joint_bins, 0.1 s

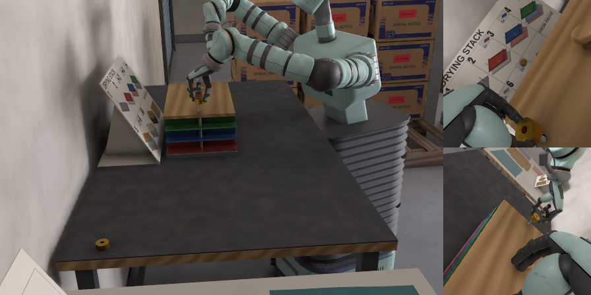R joints 141 75 -103 112 136 -56 16, 497 -94 1046, 1 1 -100, 53 85 1, 45, tips 13 11 105, 17 68 105, 3 68 105. L joints 103 59 -61 84 114 -81 33, 642 125 1010, 1 0 -100, -77 64 -1, 13, tips 12 -22 104, 13 -57 105, 5 -38 53. Torso joints 139. Base. Camera 1120 1454 1444, -35 -85 -39, -92 39 -3

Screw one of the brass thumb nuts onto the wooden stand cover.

128 128 128 128 128 128 128 142 128 128 128 128 128 128 128 128 128 128 129 128 129 128 128 128 0 128 128 128 128 128 128 128 128 128 128 128 128 128
